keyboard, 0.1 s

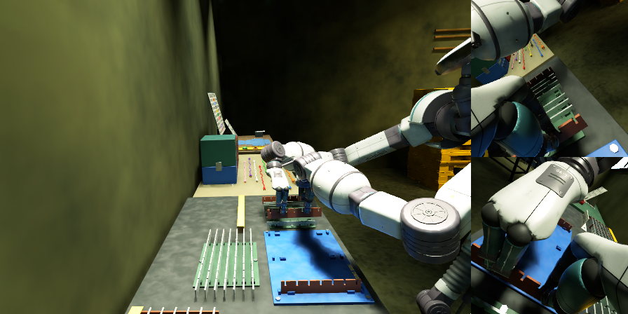R 172 472 1182, 0 100 -7, -3 -7 -100, 0, tips 21 50 153, 25 67 155, 9 56 78. L 272 471 1180, 0 100 7, -3 7 -100, 0, tips 22 -48 152, 25 -65 155, 9 -56 79. Base. Camera 558, -1 20 98, 100 4 0

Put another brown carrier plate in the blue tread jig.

R> s23 L> s23
